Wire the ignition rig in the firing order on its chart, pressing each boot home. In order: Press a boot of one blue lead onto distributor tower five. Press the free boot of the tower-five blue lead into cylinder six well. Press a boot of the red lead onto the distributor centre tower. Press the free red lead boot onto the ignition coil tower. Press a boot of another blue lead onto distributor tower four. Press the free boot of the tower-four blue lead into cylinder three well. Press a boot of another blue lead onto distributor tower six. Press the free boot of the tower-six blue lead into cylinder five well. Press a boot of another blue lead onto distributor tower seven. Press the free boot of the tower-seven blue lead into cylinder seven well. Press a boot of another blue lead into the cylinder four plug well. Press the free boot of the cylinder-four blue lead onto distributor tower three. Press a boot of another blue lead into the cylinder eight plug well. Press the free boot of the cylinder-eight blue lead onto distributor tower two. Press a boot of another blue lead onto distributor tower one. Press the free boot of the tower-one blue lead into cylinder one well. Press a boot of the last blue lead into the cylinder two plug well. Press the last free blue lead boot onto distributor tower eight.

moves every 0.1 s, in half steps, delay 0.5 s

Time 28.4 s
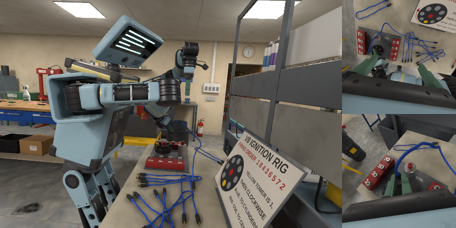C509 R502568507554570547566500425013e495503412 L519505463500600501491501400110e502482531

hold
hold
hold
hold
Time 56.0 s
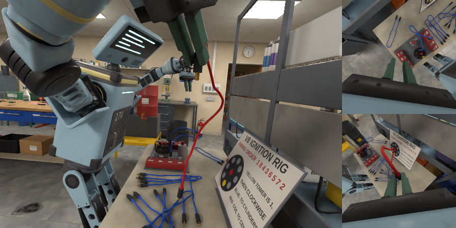C509 R508485321543571556580499440014e436488333 L531502547514597479418500443021e463475600

hold
hold
hold
hold
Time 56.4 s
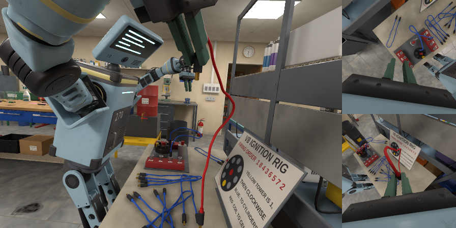C509 R508485321543571556580499440014e436488333 L531502547514597479418500443021e463475600

hold
hold
hold
hold
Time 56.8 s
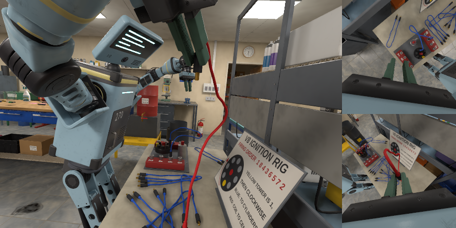C509 R508485321543571556580499440014e436488333 L531502547514597479418500443021e463475600

hold
hold
hold
hold
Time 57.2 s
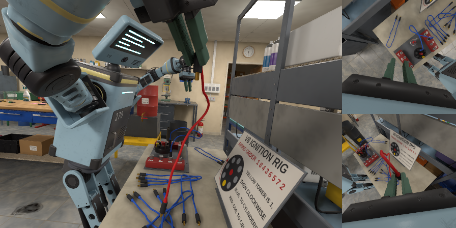C509 R508485321543571556580499440014e436488333 L531502547514597479418500443021e463475600

hold
hold
hold
hold
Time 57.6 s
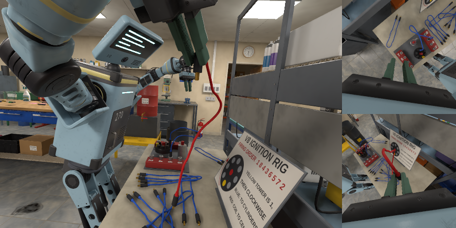C509 R508485321543571556580499440014e436488333 L531502547514597479418500443021e463475600

hold
hold
hold
hold
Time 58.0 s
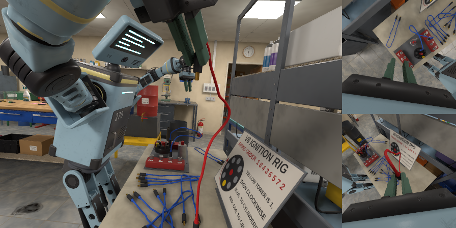C509 R508485321543571556580499440014e436488333 L531502547514597479418500443021e463475600

hold
hold
hold
hold
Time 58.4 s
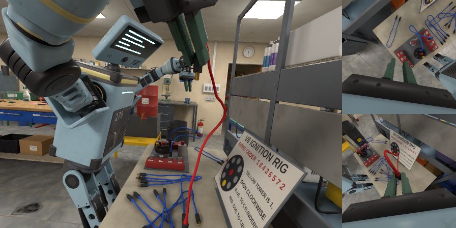C509 R508485321543571556580499440014e436488333 L531502547514597479418500443021e463475600

hold
hold
hold
hold
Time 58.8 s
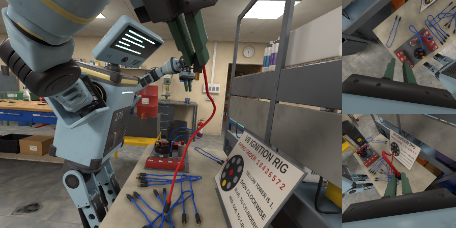C509 R508485321543571556580499440014e436488333 L531502547514597479418500443021e463475600

hold
hold
hold
hold
